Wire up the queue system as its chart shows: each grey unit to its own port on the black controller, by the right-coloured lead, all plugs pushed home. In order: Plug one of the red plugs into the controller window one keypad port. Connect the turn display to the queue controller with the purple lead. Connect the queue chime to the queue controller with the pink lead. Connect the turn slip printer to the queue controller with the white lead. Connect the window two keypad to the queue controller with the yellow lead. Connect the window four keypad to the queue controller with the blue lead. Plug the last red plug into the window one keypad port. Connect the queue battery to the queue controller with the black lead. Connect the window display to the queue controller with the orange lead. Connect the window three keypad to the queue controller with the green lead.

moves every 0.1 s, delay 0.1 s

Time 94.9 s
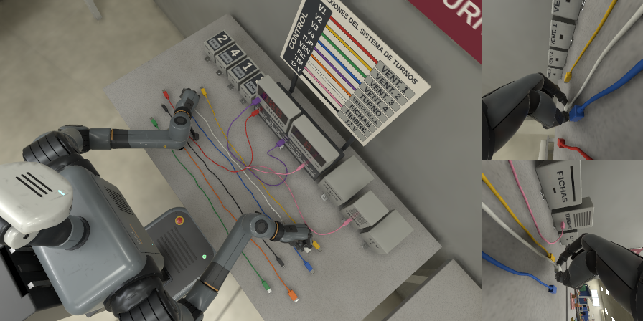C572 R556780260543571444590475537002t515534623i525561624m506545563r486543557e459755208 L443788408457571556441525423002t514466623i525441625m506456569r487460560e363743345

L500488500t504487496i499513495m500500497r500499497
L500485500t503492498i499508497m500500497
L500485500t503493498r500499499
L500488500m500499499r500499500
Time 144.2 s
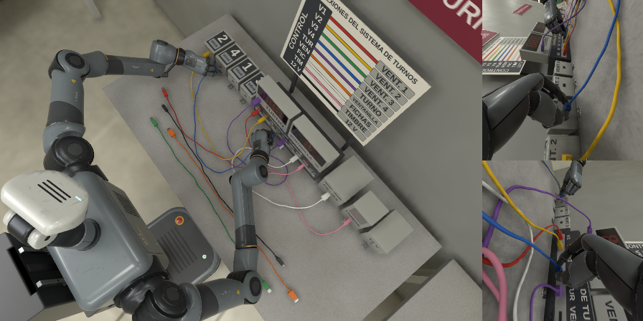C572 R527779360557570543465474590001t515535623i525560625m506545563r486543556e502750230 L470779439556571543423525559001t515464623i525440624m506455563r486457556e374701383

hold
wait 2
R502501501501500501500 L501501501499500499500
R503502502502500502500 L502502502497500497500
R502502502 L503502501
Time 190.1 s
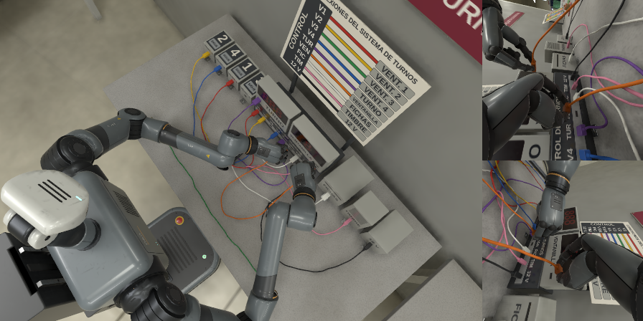C572 R556748319557572540462480590003t513533623i525560625m506545563r486543556e506742201 L537773347555570545423522560003t513466622i525439625m506455563r486457557e407746360

R500500500t507509498i499490496 L500501501t507489497i499512496
Lt507492498i499509497
Rt504511497 Lt505491498
R500500500t502511497
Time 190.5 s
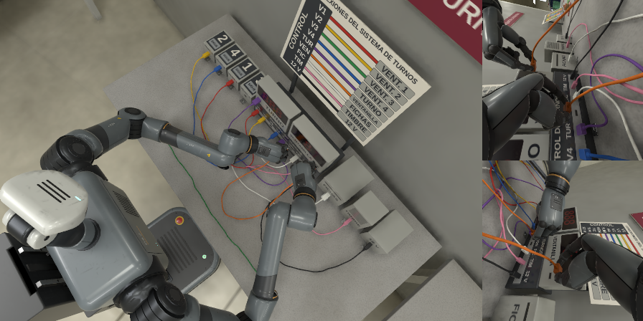C572 R556748319557571541461479590005t516531624i525561625m506545563r486543556e506742201 L537773347555570545423522560005t515468623i525438625m506455563r486457557e407746360

Lt502490497
hold
hold
hold
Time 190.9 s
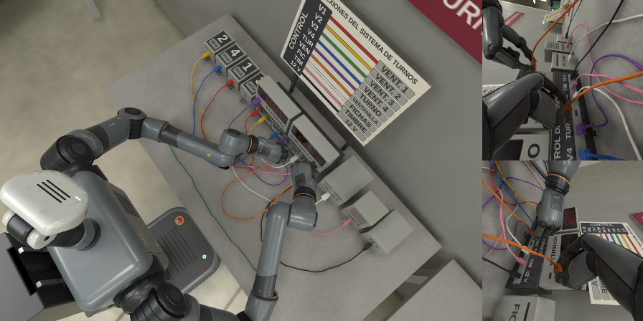C572 R556748319557571541461479590005t516531623i525561625m506545563r486543556e506742202 L537773347555570545423522560005t516468623i525438625m506455563r486457557e407746360

R501506500 L500505500
R502511500 L501511500
R503514500 L501515500
R503514500 L501515501
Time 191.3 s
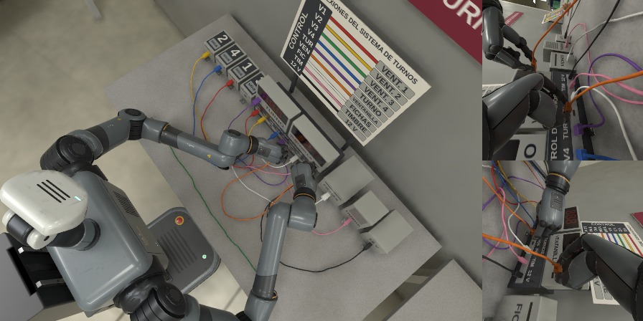C572 R556750319557571541462479590005t516531623i525561625m506545563r486543556e505743201 L538775347555570545423522560005t516468623i525438625m506455563r486457557e407746359

R502511501 L502511501
R502506503 L503507501t501490498
R503503504 L504504501
R503502504 L505502501
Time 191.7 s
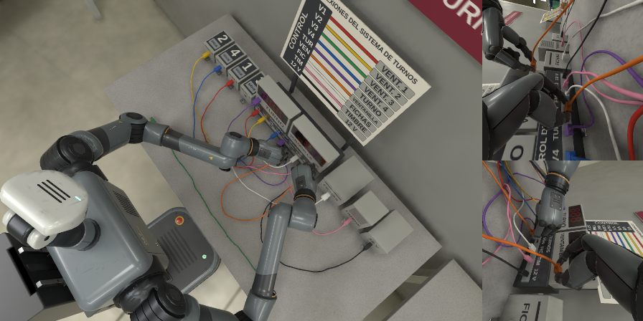C572 R558755320557571541461479590005t516531623i525561625m506545563r486543556e504744202 L538780348555570545423522560005t516468623i525438625m506455563r486457557e407748357

L503500501
hold
R499499500
Rt501510497i499490497
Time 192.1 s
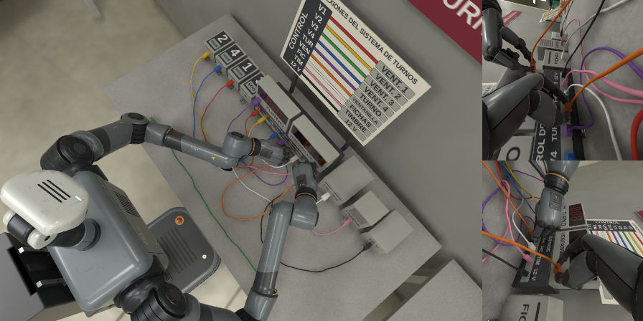C572 R559755321557571541461479590005t516531623i525561625m506545563r486543556e505744203 L540781348555570545423522560005t514468623i525438625m506455563r486457557e409748357

hold
hold
hold
R500500500 L500500500
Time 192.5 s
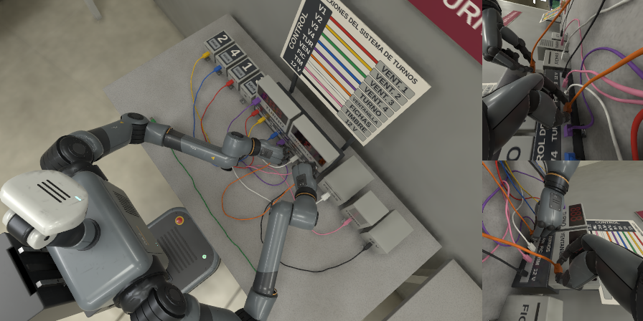C572 R558755321557571541461479590005t514532623i525561625m506545563r486543556e505744203 L540781348555570545423522560005t514468623i525438625m506455563r486457557e409748357

R501501500501499500500 L501501501498501498500
R501502501502499501500 L502501502497501498500
R501502502 L503502502498500499500
R502501503 L504501501
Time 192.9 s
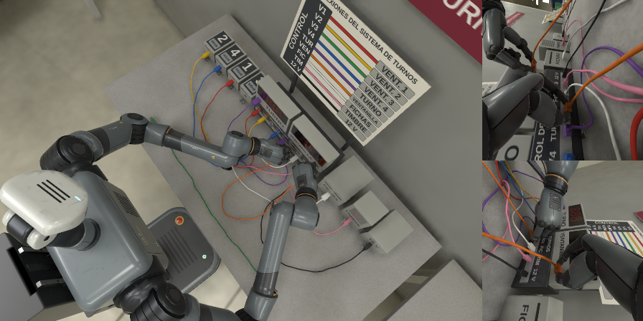C572 R559756321556571542461478589005t514532623i525561625m506545563r486543556e505744203 L540781349557570543424525560005t514468623i525438625m506455563r486457557e408748356

R502500502 L503500500
R502500502 L502500502
R503500502 L503501502t502487496i499511496
R503501503t503511497i499488496 L504501503t503485495i499514495
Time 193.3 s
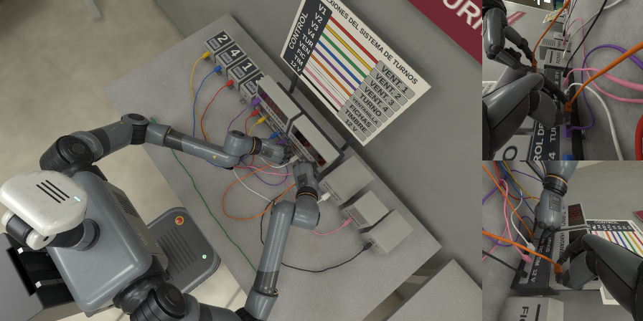C572 R559756322556571543461477589005t514532623i525561625m506545563r486543556e505744204 L541781349557570543424525560005t515468624i525438625m506455563r486457557e409748356

R504501503t503514496i499486495 L504502503t503483494i499516494
R504501503500501500500t504516495i499484494 L504502503500499500500t503480493i498517493
R504501503t504519494i499483493 L504502503t503478492i498519492
Rt504521493i499481492 Lt504477492i498520492
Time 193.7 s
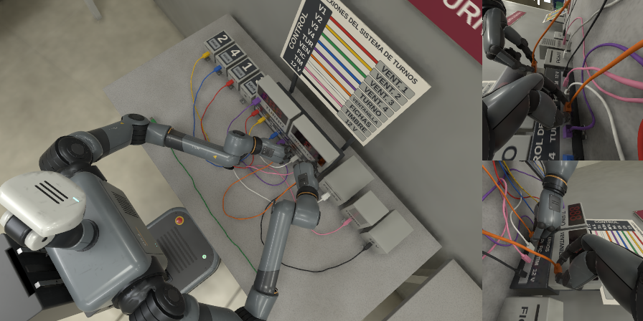C572 R560756322556571542461477589005t514531623i525560625m506545563r486543556e505744205 L542781349557570543424525559004t514468623i525439624m506455563r486457557e410748356

Rt504523492i498479491
R504502502
hold
R505502503501499500500 L504503504501501499500
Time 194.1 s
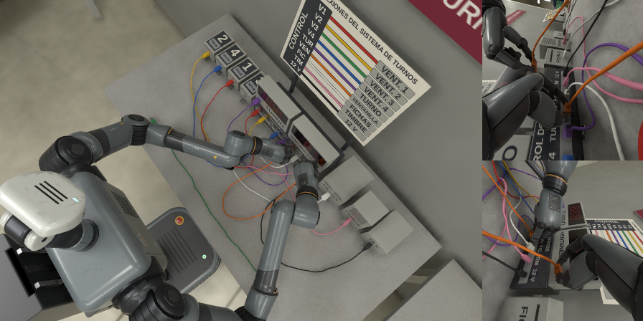C572 R560756322556571542462477590004t513532623i525560624m506545563r486543556e505744205 L542781349557570543423525559004t513468623i525440624m506455563r486457557e410748356

R507502503502498501500 L505504506502502498500
R509503504 L506505507
R510504506501501500500 L508505507500499499500
R510505507 L509505508
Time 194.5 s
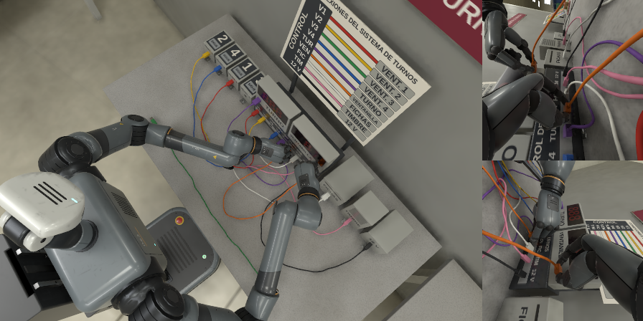C572 R560756322555571544460476588004t513532623i525560624m506545563r486543556e506743204 L542782350559568543425526561004t513468623i525440624m506455563r486457557e410749355

R511505506500501500500 L509505509500499500500
R511506507 L511505510501499501500
R509505507499501500500 L510505508
R510506506 L509506508501499501500t505478492i498520491
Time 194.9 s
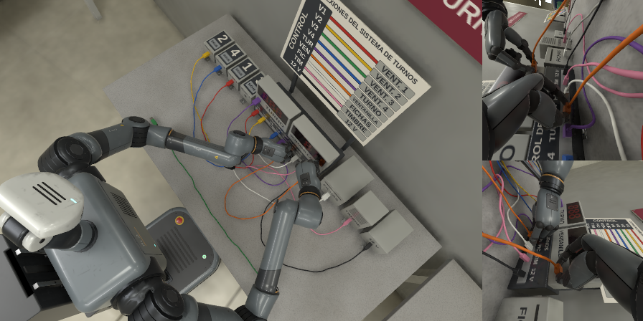C572 R561756323556571544461475589004t514532623i525560624m506545563r486543556e506743206 L543782350558568544424526560004t513468623i525440624m506455563r486457557e411749354

R510506506500501500500 L509506509500499500500
R510505506500500500500
R510504506500499500500 L508505509500501500500
L508504509
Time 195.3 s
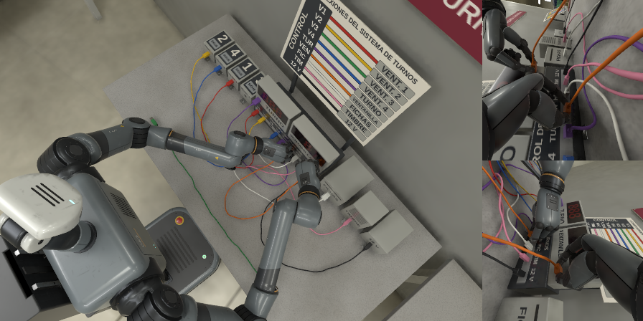C572 R561756323556571543462476589004t514532623i525560624m506545563r486543556e506743206 L543782350558568545424526559004t513469623i525441624m506455563r486457557e412749354

R510504506
hold
hold
R506502504t502512497i499489496 L505503505t503488497i499510497
R503501501t499500500i500499500 L502501502t499500500i500501500
